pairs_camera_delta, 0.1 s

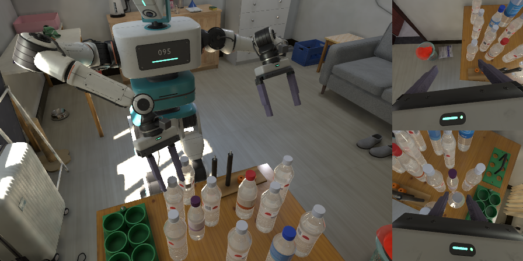R -75 162 753, 30 92 23, -81 38 -45, 56. L 320 -84 880, 30 95 11, -87 32 -37, 128. Base. Camera 1496, -2 -78 -62

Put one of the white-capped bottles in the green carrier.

R: position x=+0 y=-1 z=+0 rotation rx=-0.1 ry=+0.0 rz=-0.1 grip=-40 | L: position x=+0 y=+0 z=+0
